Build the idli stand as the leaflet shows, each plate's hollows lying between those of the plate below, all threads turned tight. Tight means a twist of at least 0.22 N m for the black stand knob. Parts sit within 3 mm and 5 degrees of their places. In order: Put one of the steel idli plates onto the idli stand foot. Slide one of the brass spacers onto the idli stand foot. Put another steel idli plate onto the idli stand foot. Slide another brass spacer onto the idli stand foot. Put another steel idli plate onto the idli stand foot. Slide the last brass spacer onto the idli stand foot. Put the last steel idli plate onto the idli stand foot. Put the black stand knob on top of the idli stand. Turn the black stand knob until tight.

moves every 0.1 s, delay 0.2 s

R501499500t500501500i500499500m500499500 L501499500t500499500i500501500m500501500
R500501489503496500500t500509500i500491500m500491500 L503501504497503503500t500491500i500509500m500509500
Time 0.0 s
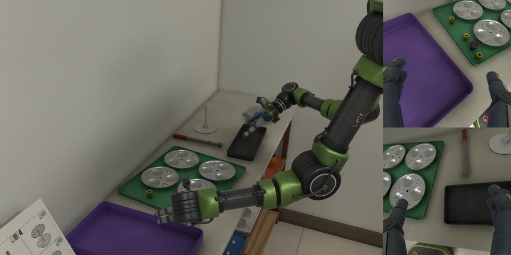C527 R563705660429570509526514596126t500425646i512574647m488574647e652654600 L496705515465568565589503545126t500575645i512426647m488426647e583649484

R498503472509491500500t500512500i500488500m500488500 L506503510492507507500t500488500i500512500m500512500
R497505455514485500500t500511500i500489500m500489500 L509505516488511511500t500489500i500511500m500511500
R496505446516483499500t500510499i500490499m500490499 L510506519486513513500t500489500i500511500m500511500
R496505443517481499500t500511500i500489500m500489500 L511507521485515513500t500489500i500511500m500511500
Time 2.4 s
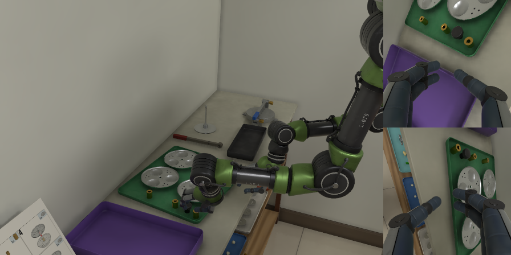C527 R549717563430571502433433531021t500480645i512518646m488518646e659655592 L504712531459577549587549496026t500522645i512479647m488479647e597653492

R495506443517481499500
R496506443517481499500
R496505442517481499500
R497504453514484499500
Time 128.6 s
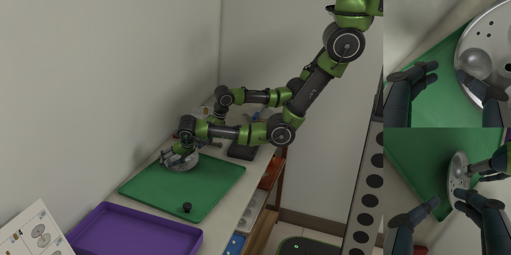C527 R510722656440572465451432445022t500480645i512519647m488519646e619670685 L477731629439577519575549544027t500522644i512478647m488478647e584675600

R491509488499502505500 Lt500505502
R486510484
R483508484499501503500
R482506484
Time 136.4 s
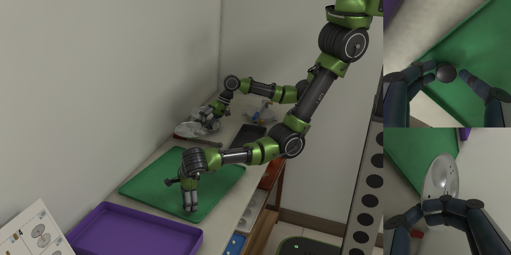C527 R510707673427543446466410475000t500471647i512478617m488478617e631677697 L500732560500600501471500596036t500527645i512474647m488474647e585674577

Lt500495500i500505500m500505500
Lt500495500i500505500m500505500
Lt500499500i500501500m500501500
Lt500495498i500505498m500504498
Lt500490496i500508497m500507497
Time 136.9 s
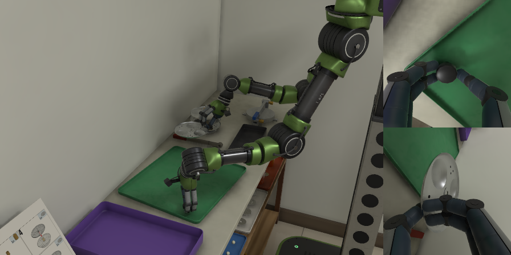C527 R510707673427543446466410475000t500471647i512478617m488478617e631677697 L500732560500600501471500596027t500523646i512478647m488479647e585674577

R502497504 L501496500t500486495i500511496m500510497
R507489519500497500500 L501480501
R513480537500493500500 L501463505499500501500t500488496
R517473551500490500500 L503456521499502503500
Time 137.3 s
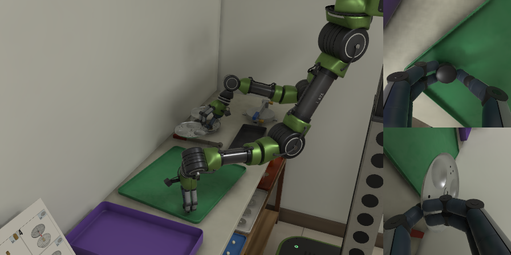C527 R510707674427543446466410474000t500471647i512478617m488478617e631677697 L500732560500600501471500596025t500521645i512479647m488480646e585674577

R520470558499489500500 L504459540499503504500
R520469559499488501500 L506467556499505505500
R520468560499488501500 L506472565499506506500
R520468559500488500500 L506475568499506507500
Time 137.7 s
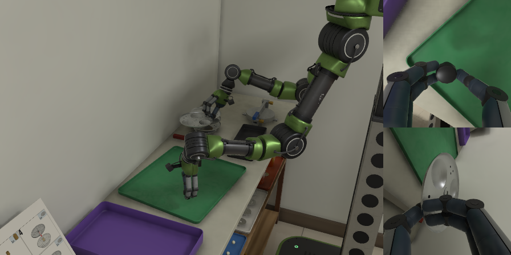C527 R516699688433543439468410471000t500471647i512478617m488478617e631677702 L500719567497600500472500596025t500521645i512479647m488480646e587675580

R519470556500489500500 L506476569499506507500
R514478541500492500500 L506477570500506507500
R509487523 L506477570500506507500
L506477570500506507500
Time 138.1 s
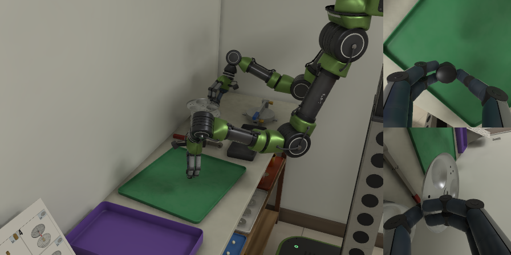C527 R522690706441542431472409468000t500471647i512478617m488478617e629675710 L502712589490599498479499598025t500521645i512479647m488480646e593679587

L506477570499507507500
L506477569499507507500
L506477570500507507500
L506477570500506507500
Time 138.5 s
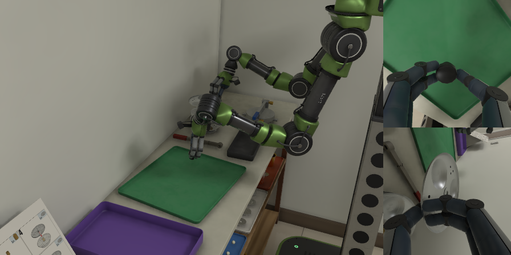C527 R524688710443542429473409467000t500471647i512478617m488478617e628674712 L504704611482598499486499599025t500521645i512479647m488480646e597680594

L506476570500506507500
L506477569499506507500
L506477569500506507500
R501499500 L506477569500506507500
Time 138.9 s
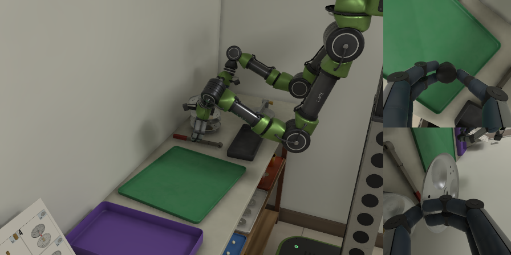C527 R524688710443542430473409467000t500471647i512478617m488478617e628674712 L506697633475597499493499600025t500521645i512479647m488480646e599681599

L506476570500507507500
L506476570499507507500
L506478566499506507500
L505484548
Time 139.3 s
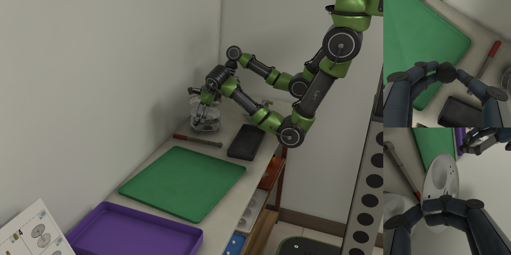C527 R524688710443542430473409467000t500471647i512478617m488478617e628674712 L508690655468595500500499600025t500521645i512479647m488480646e597679606

L504491527
L502496510501501501500
L502498502501501501500
hold
